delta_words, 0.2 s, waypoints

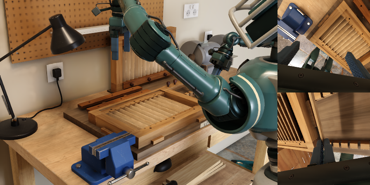R 344 486 1430, -39 87 -30, 63 49 60, 5. L -54 274 1099, 0 100 0, 28 0 96, 110. Base. Camera 621, 1 36 93, 100 -2 0

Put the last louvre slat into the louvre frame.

R left 44 down 2 near 33 tipnear 4 tipleft 5 close 5 B500500500
